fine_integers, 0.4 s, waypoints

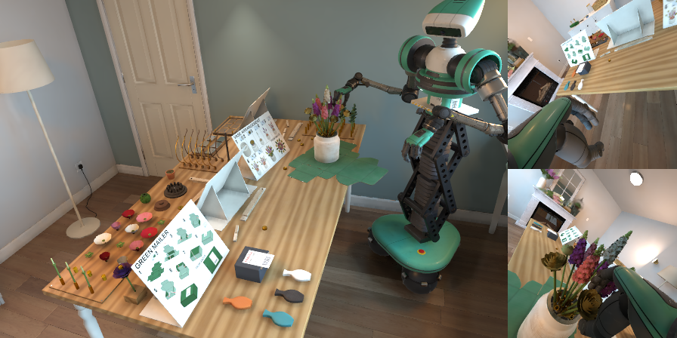R 348 -417 304, 42 17 -89, 84 29 45, 51, tips 14 13 124, 24 79 125, 7 79 125, -10 42 57, -22 41 51. L 418 319 325, 0 0 -100, -100 0 0, 28, tips 15 -25 124, 24 -68 126, 6 -69 125, -10 -40 66, -21 -39 60. Base. Camera 1466 1471 1152, -24 -83 -50, -94 32 -9
34813,-41740,30399,16431,23067,5703,5120,1410,1315,12432,2381,7933,12528,676,7937,12520,-1022,4218,5696,-2230,4142,5108,41848,31878,32523,22184,-22208,-46,2813,1527,-2531,12390,2367,-6811,12577,608,-6877,12491,-991,-4032,6593,-2111,-3870,5990,0,0,0

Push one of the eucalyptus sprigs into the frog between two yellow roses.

34305,-41989,31399,16431,23066,5704,5590,1463,1060,12428,2378,8210,12522,672,8218,12510,-1021,4042,6464,-2121,3978,5767,41845,31866,32552,22159,-22232,-55,2816,1542,-2538,12392,2369,-6805,12579,703,-6796,12486,-996,-4121,6596,-2083,-3865,5996,23,50,-1
